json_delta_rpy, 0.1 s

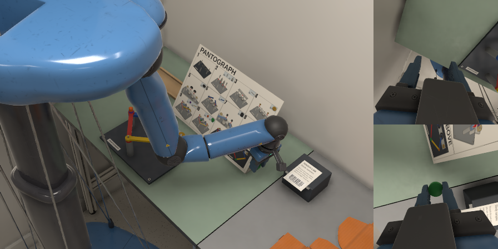R 358 -468 883, 10 18 -98, 90 -44 1, 28. L 367 254 943, 0 0 -100, -1 -100 0, 60. Base. Camera -679 -744 2146, 62 33 -72, 47 -88 0

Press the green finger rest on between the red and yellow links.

{"right": {"position": {"x": -5.8, "y": 21.0, "z": 7.9}, "rotation": {"roll": 0.1, "pitch": 0.0, "yaw": -2.9}, "grip": 0.00}}
